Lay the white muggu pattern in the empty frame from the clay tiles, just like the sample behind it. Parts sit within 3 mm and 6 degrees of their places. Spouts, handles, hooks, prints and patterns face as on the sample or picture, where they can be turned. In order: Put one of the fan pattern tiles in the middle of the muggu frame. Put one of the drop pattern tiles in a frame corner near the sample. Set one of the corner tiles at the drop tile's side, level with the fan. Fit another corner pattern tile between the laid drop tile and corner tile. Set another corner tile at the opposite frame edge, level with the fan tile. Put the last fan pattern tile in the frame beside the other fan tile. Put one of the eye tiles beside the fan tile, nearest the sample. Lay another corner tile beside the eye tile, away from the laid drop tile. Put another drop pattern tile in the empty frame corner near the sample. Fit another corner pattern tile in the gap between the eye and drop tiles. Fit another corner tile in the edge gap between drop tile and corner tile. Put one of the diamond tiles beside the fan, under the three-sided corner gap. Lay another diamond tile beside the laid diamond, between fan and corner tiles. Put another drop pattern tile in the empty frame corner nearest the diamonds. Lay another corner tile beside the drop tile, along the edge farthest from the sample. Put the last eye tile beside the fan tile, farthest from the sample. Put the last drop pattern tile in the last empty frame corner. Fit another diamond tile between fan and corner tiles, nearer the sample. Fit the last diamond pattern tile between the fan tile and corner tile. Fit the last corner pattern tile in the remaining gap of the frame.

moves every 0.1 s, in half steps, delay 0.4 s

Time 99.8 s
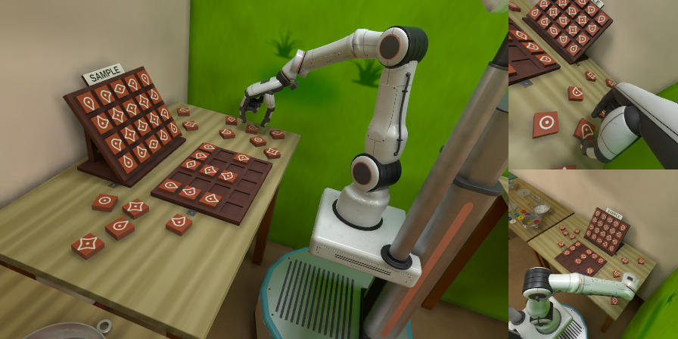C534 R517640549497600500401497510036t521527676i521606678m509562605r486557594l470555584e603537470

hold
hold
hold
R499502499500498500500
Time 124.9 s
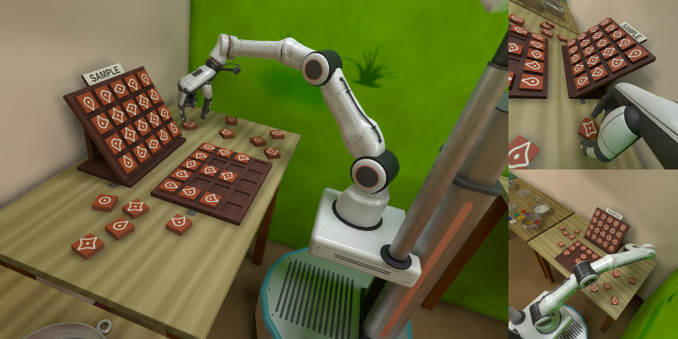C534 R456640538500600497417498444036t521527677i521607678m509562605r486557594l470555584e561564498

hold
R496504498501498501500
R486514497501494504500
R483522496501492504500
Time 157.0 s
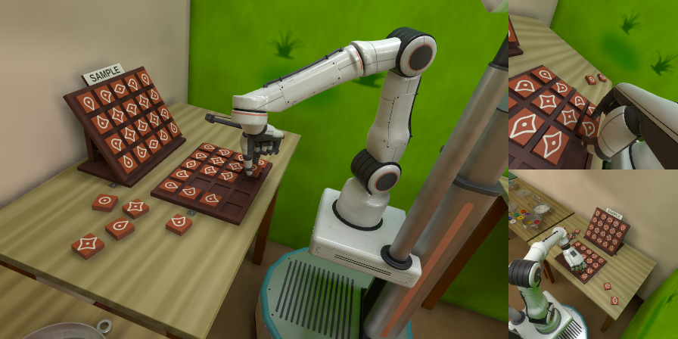C534 R517639463508600506529492596026t521533677i521598678m510564589r485561579l469560572e599536452

R501508501
R501504499503500506500
R504504499504500510500
R506502500502500509500
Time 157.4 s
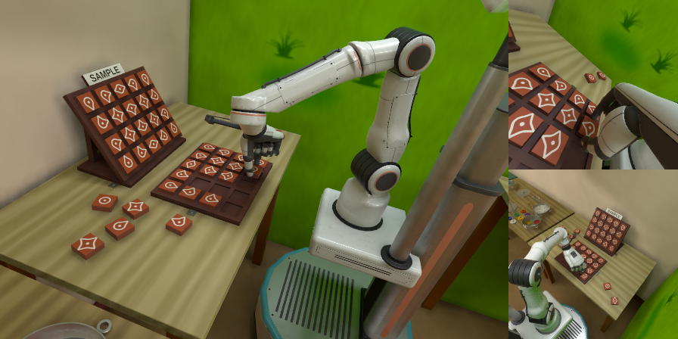C534 R518641463509599504530493595026t521533677i521598678m510564589r485561579l469560572e599536452

hold
R501500501
hold
hold
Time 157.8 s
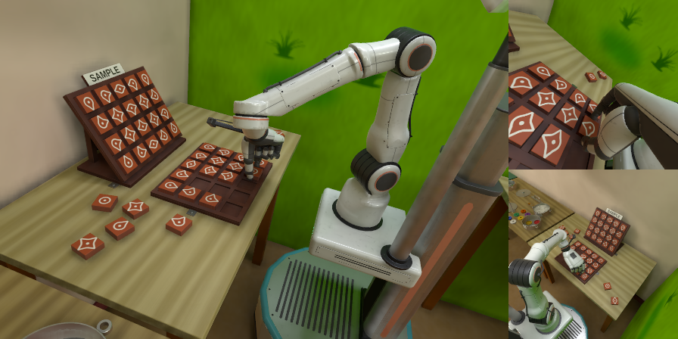C534 R519643463505600506531493595026t521534677i521598678m510564589r485561579l469560572e600536452

Rt501507499i501493499
R503500500501500501500t501500500i500499500
Rt500499500i500501500
R501498501t500498500i500501500
R501486501t499498500i500502500
R500462500t500497500i500503500
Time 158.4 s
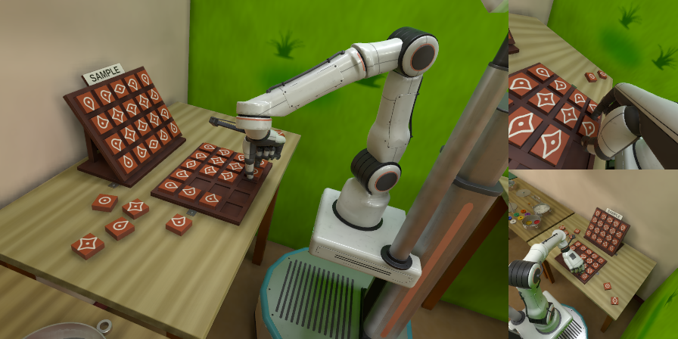C534 R519643463504600506531493595026t521533677i522598678m510564589r485561579l469560572e601536453

R502454514499504499500t500495500i500507500m500499506r500498505l501497503
R510462537499510499500i500505500m500499508l500498504
R517480563500518500500m499499508r500497510l501497508
R523492585499526501500m499500508r500500506l500500505
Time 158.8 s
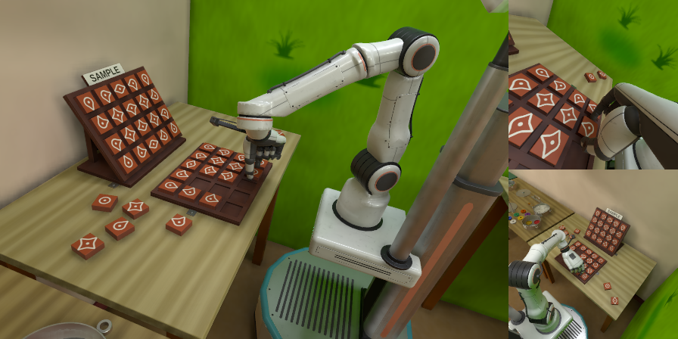C534 R519642463503600506531493595029t522531677i521600679m510564589r485561579l469560572e601536453

R527498597499532501500m499499508r500500505l501499503
R529500600500532500500r500500503l501500502
R529500600501532501500m500500503r500500503l501500502
R528500599503532500500r500500503l500500502
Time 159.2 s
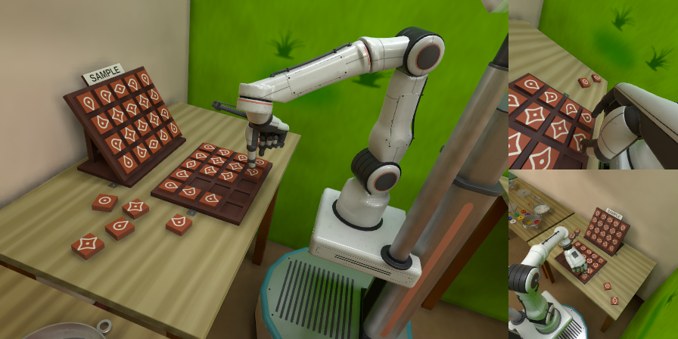C534 R521634470504600505538494592036t521527677i521606679m509563597r486558585l469557577e605535454

R528500602503532500500r500499502l500500503
R528500602503530500500m500500501
R528500599501530501500r500499501
R528500599501532501500l501499501
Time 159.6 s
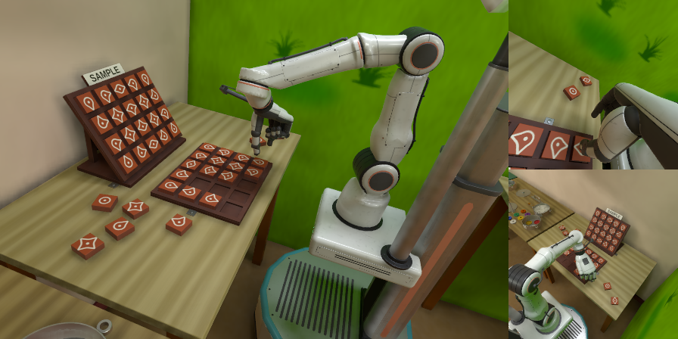C534 R526634491504600502558496581036t522526677i521607679m508561604r486558591l470556581e606535456

R527500600503532500500
R527500600503532500500
R527512595503530500500
R524530583503526500500
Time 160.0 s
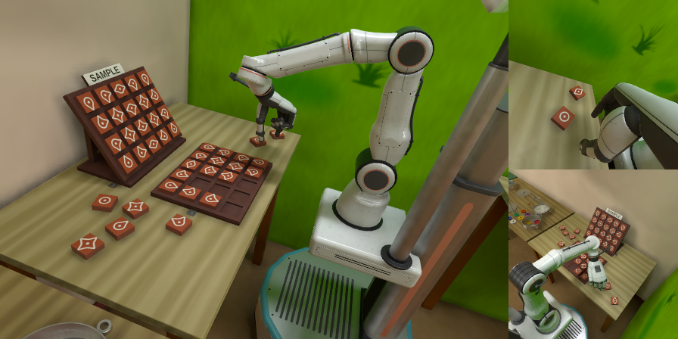C534 R532634513503600501575497566036t522526677i521607679m509562605r486557593l469556584e602536459

R517536563503518500500
R511528536503510500500
R505514514503504500500
R501504504
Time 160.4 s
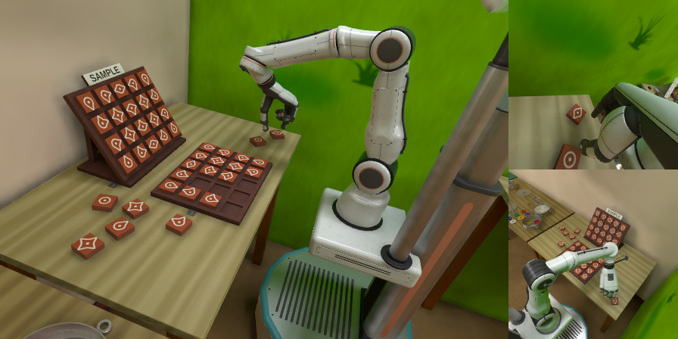C534 R537635534502600499589498546036t522526677i521607679m509561605r486557594l470555585e594538466

R500500500
hold
hold
hold
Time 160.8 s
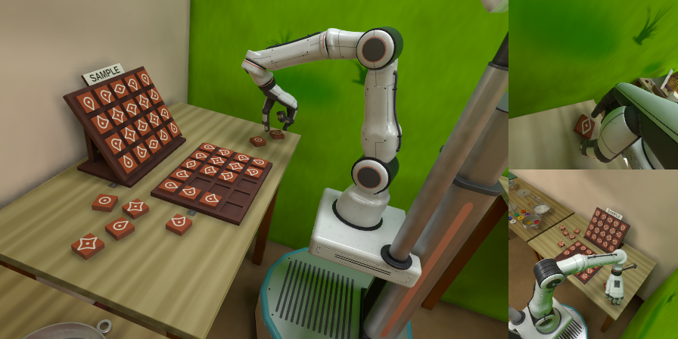C534 R540641544502600500593498537036t522526677i521607679m509561605r486557594l470555585e589540471

R506504503500502500500
R512512508501506501500
R515518508503508500500
R510522505
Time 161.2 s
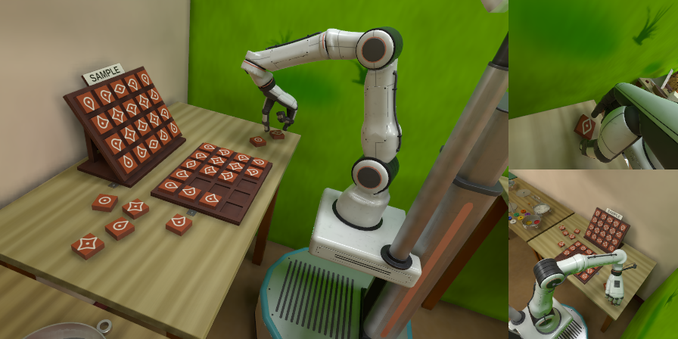C534 R540641544502600500593498537036t522526677i521607679m509561605r486557594l470555585e589540471

R504518502500500500500
hold
R501500499
hold
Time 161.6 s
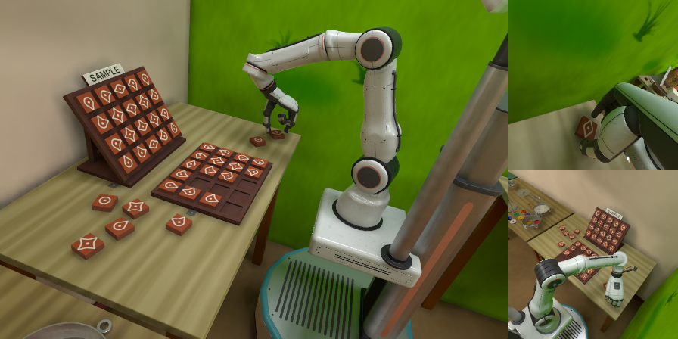C534 R542644545502600501594498534036t522526677i521607679m509561605r486557594l470555585e589540472

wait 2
Rt500506500i500492500
R500498500500498500500t500512500i500487500
Rt500512500i500486500
R501500499500498500500t500507500i500493499
R501500499500496500500t500503499i501493498m500500499r500500499l500500499
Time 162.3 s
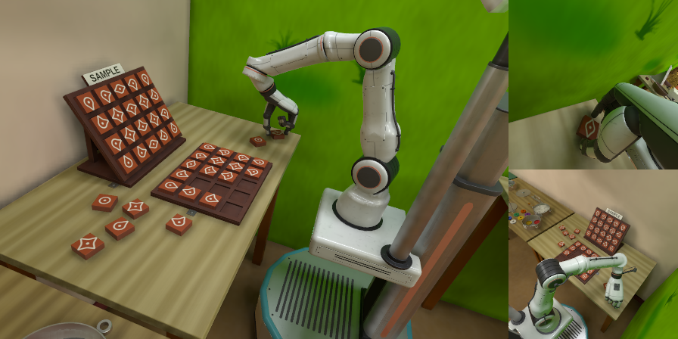C534 R542646545502600501594498534036t522526677i521607679m509561605r486557594l470555585e588540473

Rt500508498i501489497m500500496r500500496l501501497
R501500499500498500500t501513496i502485496m500499495l501501496
R500496500500498500500i501487497m500500495r500500496l501501496
R500474500t500515497i501485497m500500495r500500496l501501496
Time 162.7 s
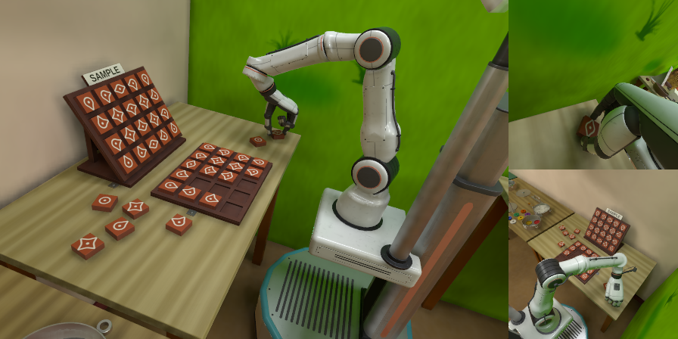C534 R542646545502600501594498535026t521533678i521599679m509561605r486557594l470555585e588540473

R499450496500498500500m500500496r500500496
R494442473500496500500i502486497m500500496r500501496l500501497
R486448443499492499500m500500496r500501496l500501497
R474462412500482497500m500500496r500501496l500501497
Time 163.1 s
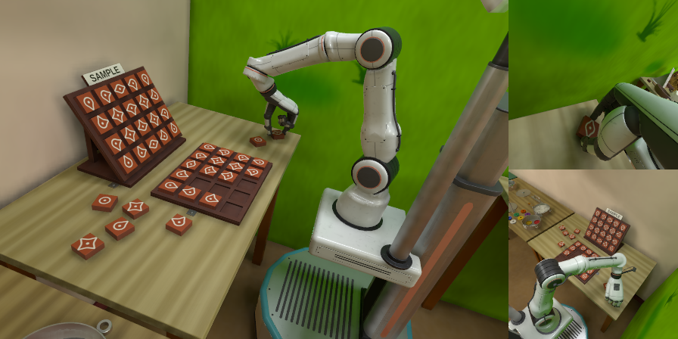C534 R542646545502600501593498537025t522532676i522597678m509561601r486557590l470556581e589540472

R468476391500472497500m500500496r500501496l500501497
R466488380497468497500
R466496380497468497500m500501497r500502497l500501498
R464500381497468497500
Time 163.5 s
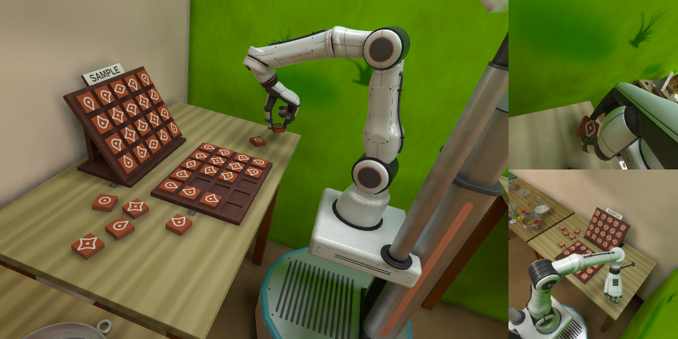C534 R540635539502600501591498540025t521533677i521597679m509562595r486557585l470558577e593538468

R464500381496466498500m500502498r499502498
R465500378496466498500
R466500380496468498500
R466500380497468497500
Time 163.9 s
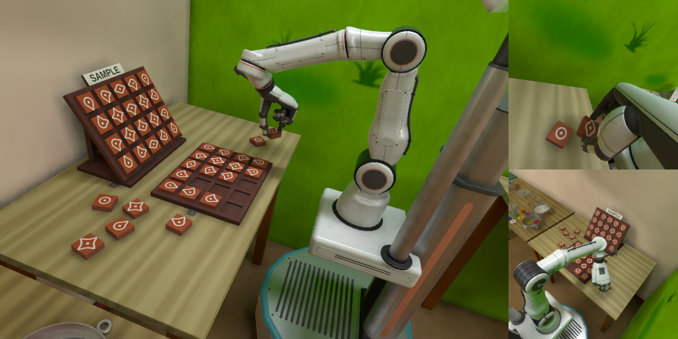C534 R533632515504600502580495560025t521533677i521597679m509562591r486559581l469559574e600536459

R464500381497468497500
R464500381496466498500
R466502382496466498500
R469522395496470498500
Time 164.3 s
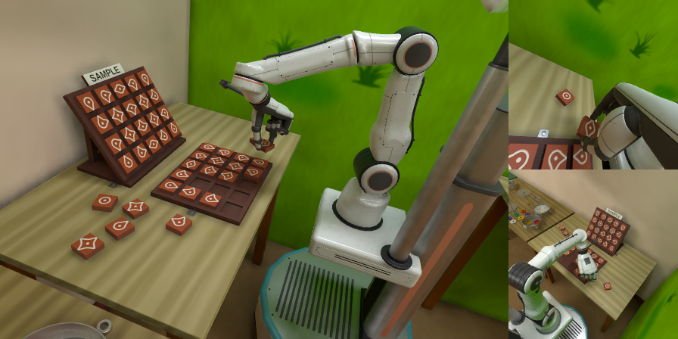C534 R526632489506600503563494577026t521533677i521597679m509564589r486560580l469559573e603536456

R472542410496476498500
R482538438496484498500
R491522470496490501500
R498508491
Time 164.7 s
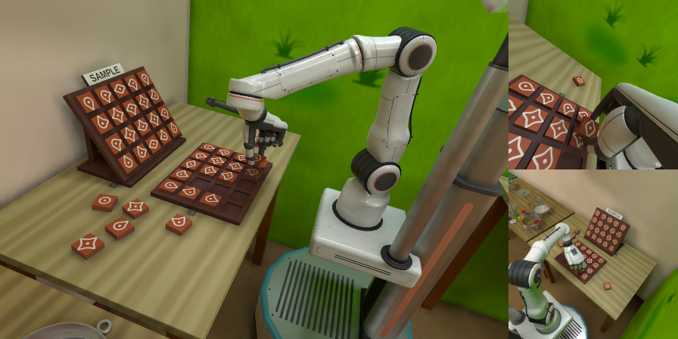C534 R519632463508600506542492590026t521533677i521597679m509564589r486560580l469559573e599536452

hold
hold
hold
hold
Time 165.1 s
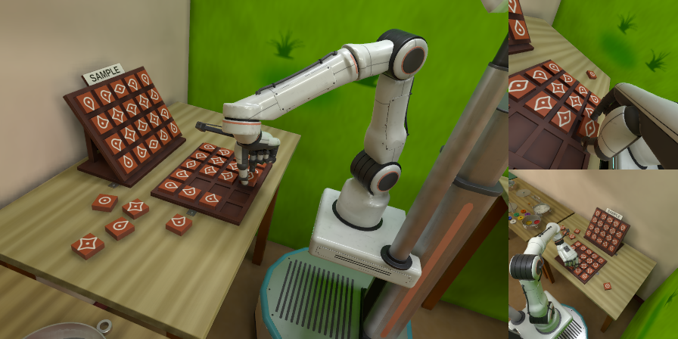C534 R514639449508599506529491595026t521533677i521597679m509564589r486560580l469559573e593537448

R500506500501502501500
R499514499503504503500
R497514500t502514498r500501499
R497508500
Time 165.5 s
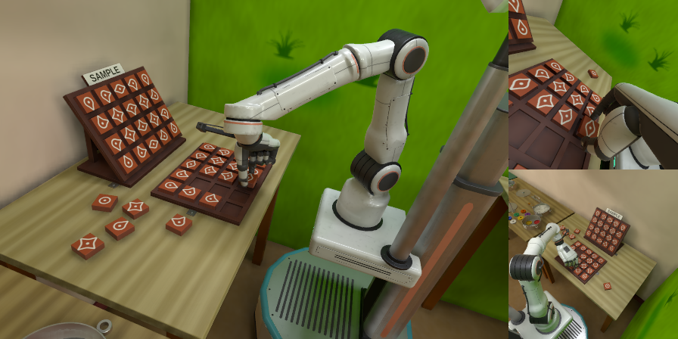C534 R514639448508600505529493595026t521533677i521597679m509564589r486560580l469559573e593537448

R503504500501500507500
R507504499502500511500
R504502499502500509500
hold
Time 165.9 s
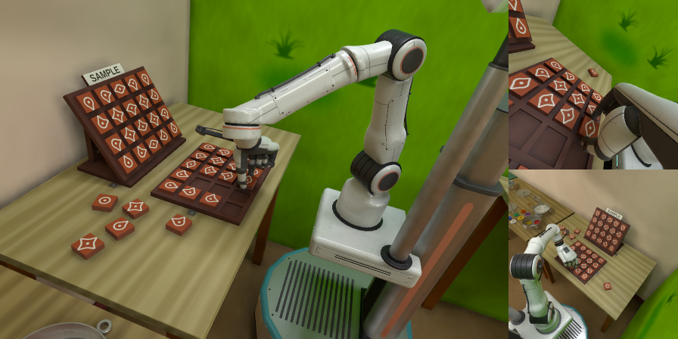C534 R514642448507600506531492595026t521533677i521597679m509564589r486560579l469559573e592538448

hold
hold
hold
R501500501501500501500t501507499i501492499
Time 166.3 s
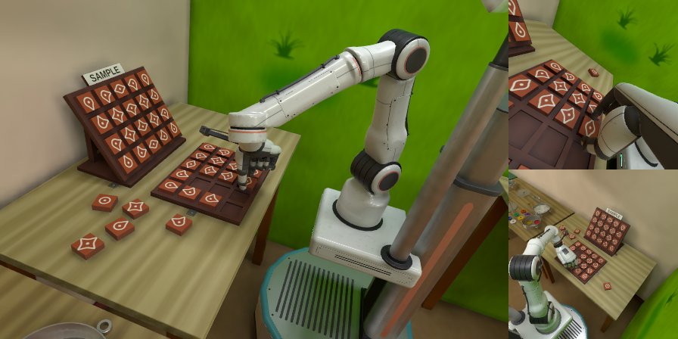C534 R514643448501600508531492595026t522533677i521598679m509564589r486561579l469559573e594537448

Rt500499500i500499500
R503500500i500501500
Rt500498500i500501500
R501484501t500498500i500502500
R501462501t500497500i500503500
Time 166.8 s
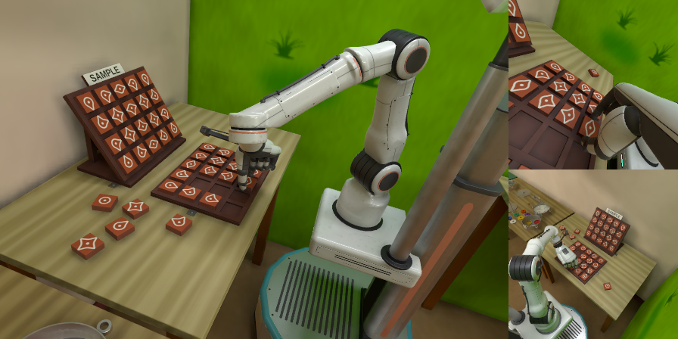C534 R514643448501600508531492595027t521533677i521598679m509564589r486561579l469559573e594537448

R492452494499496499500t500494500i500508500m500499506r500498505l501498503
R475464482499488499500t500496499i500506499m500499508l501497505
R456478467500478500500t500498500i500503499m500499508r500498510l501497508
R441490453500470500500m500500509r500499507l500499505
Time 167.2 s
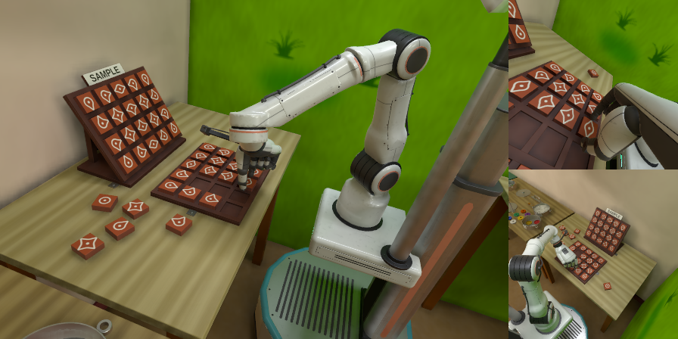C534 R514640448501600508531492595030t521530677i521600679m509564589r486561579l469559573e594537448

R435498446497466500500m500500508r500500505
R430500444496464501500m500500506r500500503l501500502
R428498444497464503500r500500503l501499503
R429498443497464503500m500500502l501500502
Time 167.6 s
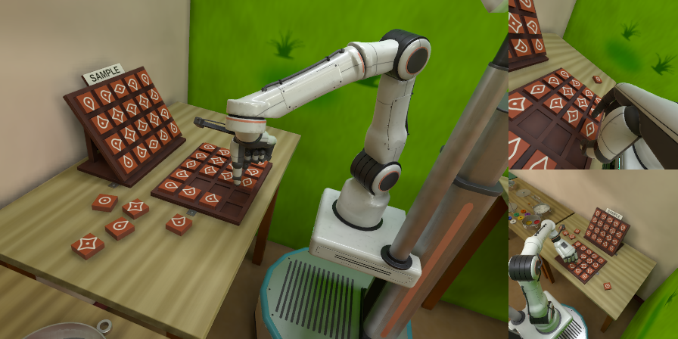C534 R507634442500600508520492598037t521526677i521606678m509562597r486558587l469556579e594537447

R430498444497464503500r500499502l500500502
R429498443496462501500
R430498444496462501500
R429498446497464503500
